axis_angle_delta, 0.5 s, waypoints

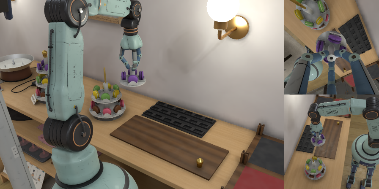R 64 -456 1151, -1 -1 -100, -91 -42 1, 17, tips 0 -17 146, 14 8 147, -15 8 147. Base. Camera -681 469 1656, 53 -70 -48, -80 -59 -1

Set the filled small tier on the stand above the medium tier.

position: 11.9 0.3 4.2; rotation: 0.15 -0.69 0.71 0.7; gripper: 0.3; thumb: 0.0 0.7 -0.3; index: -1.2 -0.6 -0.6; middle: 1.1 -0.6 -0.5
